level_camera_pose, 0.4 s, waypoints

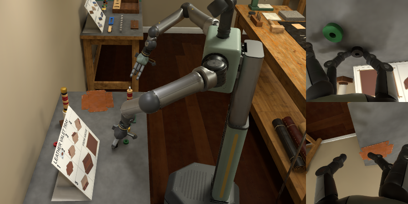R -77 1108 1890, -41 91 5, -12 0 -99, 53, tips 0 -36 145, 23 103 129, 0 35 146, -23 101 131. L -173 1271 1332, -33 94 9, -28 -1 -96, 28, tips 0 24 146, 23 -102 129, 0 -21 147, -23 -102 129. Base. Camera 1291, 2 59 81, 100 -4 0
R481777723459591505488500401053t500500500i500500500m500500500r500500500 L457818583467594509472499404028t500500500i500500500m500500500r500500500 B500500500

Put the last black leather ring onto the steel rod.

R481777723459591505488500401054r500503498 L463801589468594510468499405011t500491497i500510508m500514495r500511509
